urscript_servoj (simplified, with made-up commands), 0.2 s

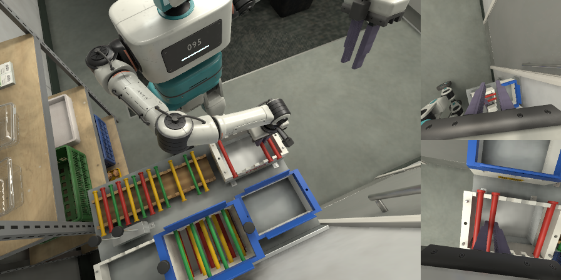R joints 94 -6 -107 74 -80 74 -91, 427 93 106, -3 1 -100, -20 -98 -1, 15. L joints 149 65 -117 104 -69 93 -66, 448 339 419, 34 -7 -94, 92 -20 34, 30. Torso joints 382. Base. Camera 589 -220 912, -33 18 -93, 56 82 -4
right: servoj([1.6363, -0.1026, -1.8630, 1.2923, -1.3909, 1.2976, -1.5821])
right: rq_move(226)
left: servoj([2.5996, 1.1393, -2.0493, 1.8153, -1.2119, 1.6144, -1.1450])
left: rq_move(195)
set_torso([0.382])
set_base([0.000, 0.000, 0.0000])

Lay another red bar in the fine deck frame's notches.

right: servoj([1.6372, -0.1082, -1.8775, 1.3043, -1.4111, 1.2879, -1.5616])
right: rq_move(206)
set_base([0.000, 0.000, -0.0003])
